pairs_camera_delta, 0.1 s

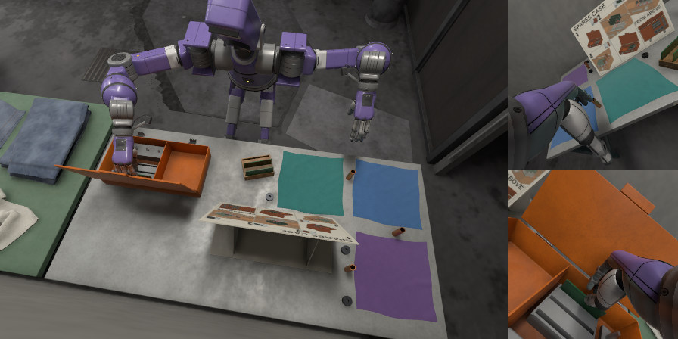R -436 9 968, -4 68 73, 2 74 -68, 8, tips 14 30 124, 21 53 125, 4 52 124, -12 51 121. L 362 -164 987, 0 46 89, 4 -89 46, 96, tips 15 12 123, 21 -106 124, 4 -106 125, -13 -107 122. Base. Camera 955, 1 -46 -89

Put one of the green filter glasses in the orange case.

R: position x=+0 y=-1 z=+1 thumb thumb_x=+0 thumb_y=+0 thumb_z=+0 index index_x=+0 index_y=+0 index_z=+0 middle middle_x=+0 middle_y=+0 middle_z=-1 ring ring_x=+0 ring_y=+0 ring_z=+0 | L: position x=+0 y=+0 z=+0 | base forward=+0 left=+0 turn_left=+0.0
